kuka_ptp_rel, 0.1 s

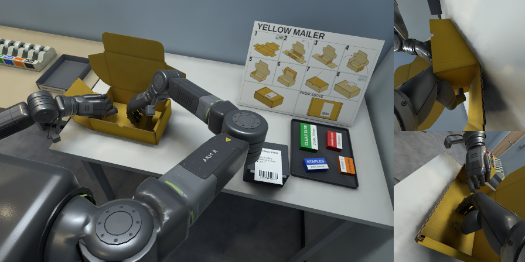R joints 81 29 -91 83 104 -53 -44, 498 -34 18, -1 -1 -100, 3 100 -1, 25, tips 15 27 125, 21 67 126, 4 68 126, -13 66 122, -28 68 109. L joints 34 41 -47 112 36 -38 -53, 534 106 32, 83 3 -56, -3 100 0, 5, tips 18 -33 106, 18 -59 106, 6 -45 63, -10 -43 56, -22 -42 51. Torso joints 253. Base. Camera -53 -335 712, 63 12 -77, 22 -97 3

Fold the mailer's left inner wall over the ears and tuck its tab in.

R: GRIP(25.0)
L: GRIP(6.3)
